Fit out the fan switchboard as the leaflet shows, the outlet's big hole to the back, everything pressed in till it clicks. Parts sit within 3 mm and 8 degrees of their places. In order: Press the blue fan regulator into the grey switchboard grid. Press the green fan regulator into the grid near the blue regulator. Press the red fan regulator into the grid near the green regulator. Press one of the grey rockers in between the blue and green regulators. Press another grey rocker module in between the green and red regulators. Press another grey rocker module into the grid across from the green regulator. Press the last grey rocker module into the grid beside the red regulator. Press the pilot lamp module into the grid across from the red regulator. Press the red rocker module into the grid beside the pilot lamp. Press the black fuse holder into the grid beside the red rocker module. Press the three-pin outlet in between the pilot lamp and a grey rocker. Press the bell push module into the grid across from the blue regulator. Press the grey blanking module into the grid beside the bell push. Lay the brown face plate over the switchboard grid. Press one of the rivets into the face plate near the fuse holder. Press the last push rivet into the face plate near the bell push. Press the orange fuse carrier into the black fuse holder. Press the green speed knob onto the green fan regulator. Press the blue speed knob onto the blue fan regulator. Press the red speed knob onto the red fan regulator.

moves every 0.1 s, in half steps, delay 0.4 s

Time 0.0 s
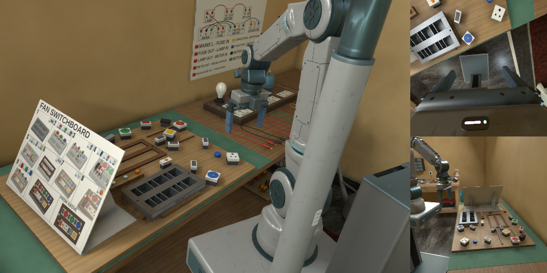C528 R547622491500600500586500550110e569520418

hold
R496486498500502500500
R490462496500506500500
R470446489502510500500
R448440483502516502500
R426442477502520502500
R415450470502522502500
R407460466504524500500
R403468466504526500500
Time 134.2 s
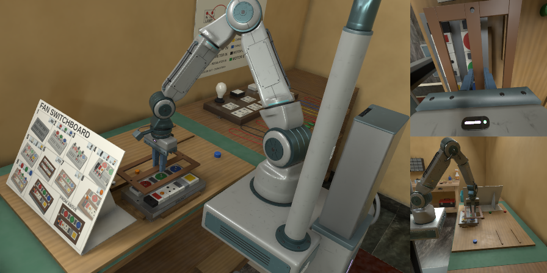C528 R483666486500600501424499565023e536539501

hold
hold
hold
R498502500
R498504500500500502500
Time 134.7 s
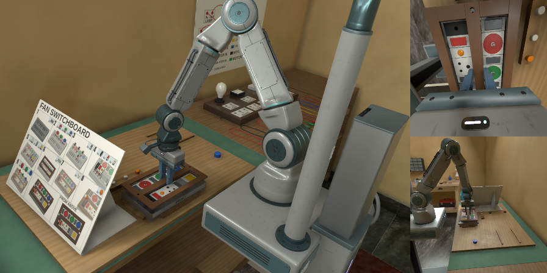C528 R489671479500600500424500565023e533538496

R500506500
R502504500
R500502500
hold
R500500500
hold
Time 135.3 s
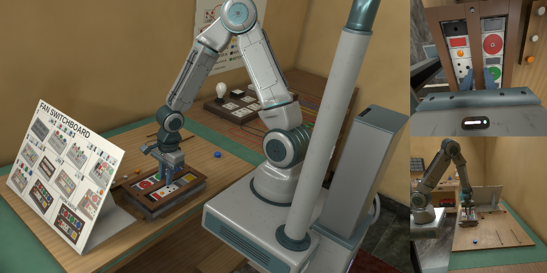C528 R489672479499600500424499565023e532538496

R500500500500500502510
R500500500500500500505
Re502504510
hold
hold
hold
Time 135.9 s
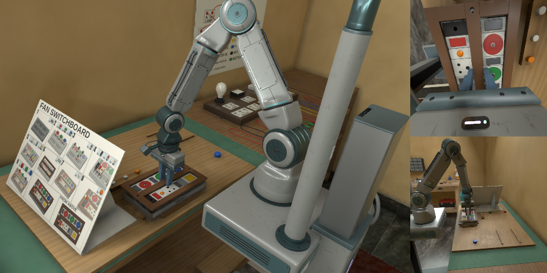C528 R489672479498600500424499565033e532538496

hold
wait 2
R500496500
R498476500500502502500
R492454502500506502500
R468450511500522500500
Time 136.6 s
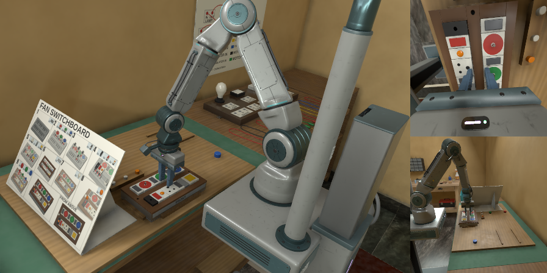C528 R489672479499600500424499565028e532539497

R438458521498538498503
R422476525498546498500
R422490525500550498500
R424500525500552498500
R424506523500550500500
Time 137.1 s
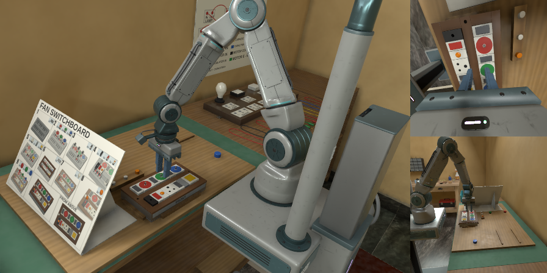C528 R484663480498600501432498574029e537536496

R428516523500546500500
R432524521500542500500
R450532517500532500500
R470532509500518500500
R488520504500508502500
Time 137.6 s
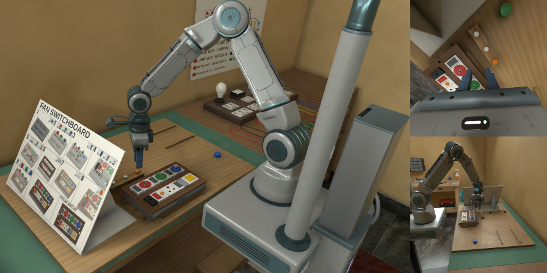C528 R465662486500600500468500595031e527542498

R496506502
hold
hold
R502518498
R502536498
